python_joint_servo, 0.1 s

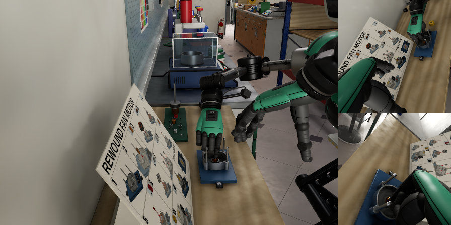R joints 81 42 -75 106 93 -58 -25, 466 -1 901, 1 7 -100, 13 99 7, 0, tips 21 44 81, 18 45 124, 6 44 74, -10 40 66, -22 39 60. L joints 127 91 -88 122 113 -78 -9, 398 282 1095, 1 -1 -100, -71 71 -1, 96, tips 15 12 123, 21 -106 124, 4 -106 125, -13 -107 122, -28 -104 102. Torso joints 212. Base. Camera 573 762 1363, 3 -92 -39, -100 -2 -3
right.servo_j([1.415, 0.726, -1.310, 1.842, 1.628, -1.009, -0.431])
right.gripper.move(0.000)
right.move_thumb(0.021, 0.044, 0.081)
right.move_index(0.018, 0.045, 0.124)
right.move_middle(0.006, 0.044, 0.074)
right.move_ring(-0.010, 0.040, 0.066)
right.move_little(-0.022, 0.039, 0.060)
left.servo_j([2.225, 1.582, -1.535, 2.130, 1.970, -1.366, -0.161])
left.gripper.move(0.096)
left.move_thumb(0.015, 0.012, 0.123)
left.move_index(0.021, -0.106, 0.124)
left.move_middle(0.004, -0.106, 0.125)
left.move_ring(-0.013, -0.107, 0.122)
left.move_little(-0.028, -0.104, 0.102)
torso.move(0.212)
base.move(0.000, 0.000, 0.000)

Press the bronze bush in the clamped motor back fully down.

right.servo_j([1.431, 0.725, -1.298, 1.849, 1.638, -1.035, -0.417])
right.move_index(0.017, 0.052, 0.126)
left.servo_j([2.227, 1.582, -1.534, 2.130, 1.972, -1.368, -0.161])
